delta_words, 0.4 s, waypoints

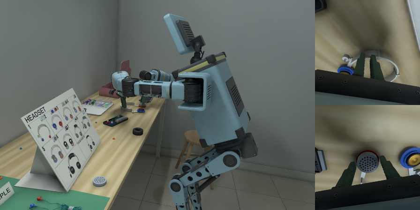R -56 553 1759, -1 100 -1, 16 -1 -99, 60. L -178 547 1635, 20 97 14, -55 0 84, 14. Base. Camera 586, 3 30 95, 99 -10 0

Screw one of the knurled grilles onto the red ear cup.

R down 1 cw 3 close 40 L right 1 down 5 tipaway 0 B500500500
